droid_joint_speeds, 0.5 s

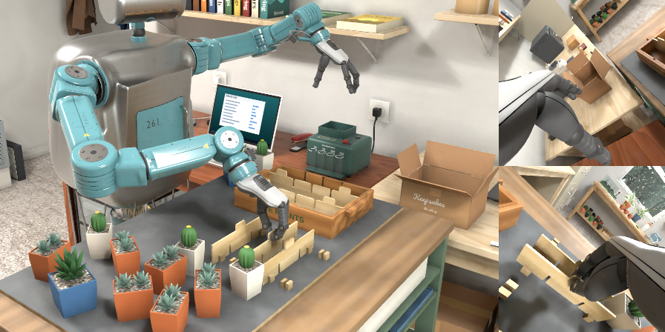R joints 73 39 -71 101 34 -77 66, 594 -186 75, 9 -1 -100, 99 -10 9, 0, tips 15 39 124, 22 53 125, 4 54 125. L joints 93 82 -60 114 80 -81 32, 468 400 264, 0 0 -100, -100 0 0, 96, tips 15 12 123, 21 -106 124, 4 -106 125. Torso joints 299. Base. Camera 1147 -1203 695, -48 79 -37, 85 52 1

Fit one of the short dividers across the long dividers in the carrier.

[0.28, -0.18, 0.06, 0.16, 0.20, -0.44, 0.10, 1.00, 0.000, 0.000, 0.000, 0.000, 0.000, 0.000, 0.000, 0.000, 0.000, 0.00, 0.00, 0.00, 0.00, 0.00, 0.00, 0.00, 0.00, 0.000, 0.000, 0.000, 0.000, 0.000, 0.000, 0.000, 0.000, 0.000, 0.001, 0.000, 0.000, 0.000]
